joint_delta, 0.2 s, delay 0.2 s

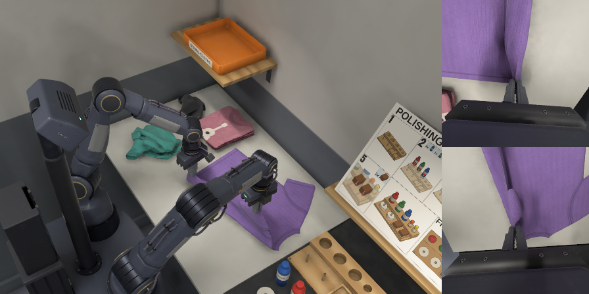R joints -7 29 3 83 -22 73 -72, 510 -192 117, 0 0 -100, 100 0 0, 4. L joints -35 32 -22 102 -9 54 -59, 441 109 50, 0 -1 -100, -99 -17 0, 3. Torso joints 401. Base. Camera -157 -914 1404, 40 57 -72, 83 -55 3

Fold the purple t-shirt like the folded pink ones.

R504471500565494462502499 L494493500521495483504497 B500500500
